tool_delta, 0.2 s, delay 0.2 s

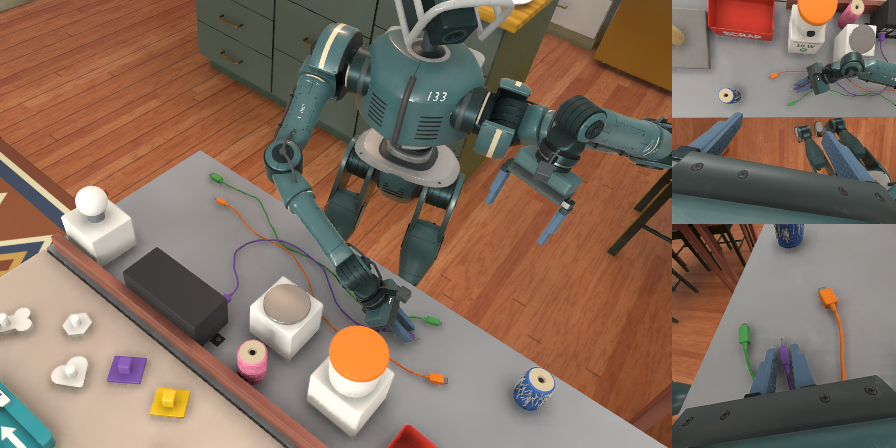R 286 1076 688, 68 71 -19, -28 1 -96, 20. L 417 716 717, -21 96 -17, -66 -1 75, 110. Base. Camera 1097, 8 73 68, 99 -12 0

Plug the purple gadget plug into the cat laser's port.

R496500507500500500500 L500500500 B500500500
